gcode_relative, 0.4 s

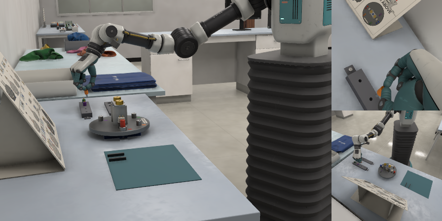R 603 -530 88, 0 0 -100, 100 -2 0, 0, tips 17 38 106, 19 53 109, 7 45 64, -10 43 57, -22 42 52. Base. Camera 1465 806 407, -67 -70 -25, -72 69 -2

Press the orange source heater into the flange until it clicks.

G91 G1 X7.6 Y77.8 Z21.1 A-0.2 B-0.1 C15.8 S0.0
M100 (middle) 0.0 0.0 -0.9
M100 (little) -0.4 0.0 -1.3
